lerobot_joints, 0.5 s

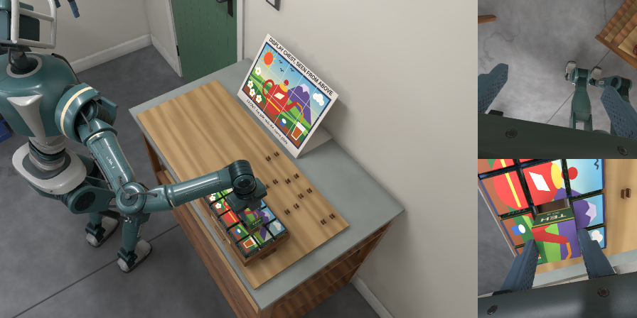R joints 114 118 -97 78 -108 94 -110, 160 -746 947, 6 -14 -99, 93 -34 11, 47. L joints -19 129 24 101 126 -83 24, 414 358 1104, 0 0 -100, 0 -100 0, 110. Torso joints 376. Base. Camera -322 -1051 2011, 48 35 -81, 59 -81 0
{"right_j1.pos": 114.1, "right_j2.pos": 117.9, "right_j3.pos": -97.2, "right_j4.pos": 78.4, "right_j5.pos": -107.8, "right_j6.pos": 93.7, "right_j7.pos": -110.3, "right_grip.pos": 43, "left_j1.pos": -19.2, "left_j2.pos": 129.0, "left_j3.pos": 24.1, "left_j4.pos": 101.2, "left_j5.pos": 125.9, "left_j6.pos": -83.3, "left_j7.pos": 24.0, "left_grip.pos": 100, "t1.pos": 376.1, "forward.pos": 0.0, "left.pos": 0.0, "turn_left.pos": 0.0}

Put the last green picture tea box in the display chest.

{"right_j1.pos": 113.9, "right_j2.pos": 118.6, "right_j3.pos": -101.8, "right_j4.pos": 78.1, "right_j5.pos": -106.8, "right_j6.pos": 88.9, "right_j7.pos": -109.8, "right_grip.pos": 39, "left_j1.pos": -19.2, "left_j2.pos": 128.9, "left_j3.pos": 24.1, "left_j4.pos": 101.2, "left_j5.pos": 125.9, "left_j6.pos": -83.3, "left_j7.pos": 24.0, "left_grip.pos": 100, "t1.pos": 376.1, "forward.pos": 0.0, "left.pos": -0.2, "turn_left.pos": 0.0}
